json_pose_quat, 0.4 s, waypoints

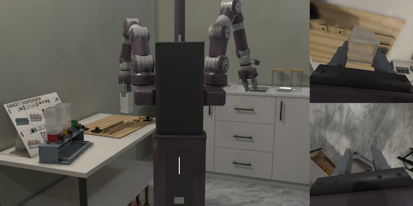R 285 -413 290, 13 -28 -95, -71 -70 11, 48. L 446 338 233, 1 0 -100, -92 38 -1, 59. Base. Camera -1736 3 592, 98 7 -19, 7 -100 -1
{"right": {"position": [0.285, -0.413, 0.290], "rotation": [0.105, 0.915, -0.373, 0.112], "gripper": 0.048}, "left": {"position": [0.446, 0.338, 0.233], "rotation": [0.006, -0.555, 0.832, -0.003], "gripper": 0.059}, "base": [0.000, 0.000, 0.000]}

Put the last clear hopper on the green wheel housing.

{"right": {"rotation": [0.105, 0.915, -0.373, 0.113]}, "left": {"position": [0.312, 0.424, 0.285], "rotation": [0.005, -0.602, 0.799, 0.001], "gripper": 0.051}}
